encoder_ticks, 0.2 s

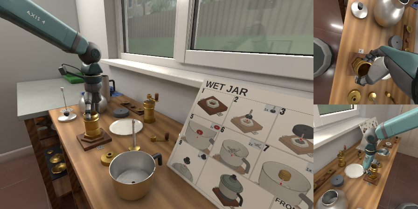R joints -10 34 87 59 -46, 564 75 884, -33 -50 -80, 44 66 -60, 61, tips 15 9 125, 24 85 126, 7 86 125. Torso joints 530. Base. Camera 398 -480 1152, 62 70 -36, 75 -66 2
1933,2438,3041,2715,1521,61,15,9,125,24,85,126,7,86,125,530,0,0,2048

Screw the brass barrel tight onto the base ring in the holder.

1959,2442,3033,2718,1838,46,15,20,124,24,81,126,6,79,124,530,0,0,2048
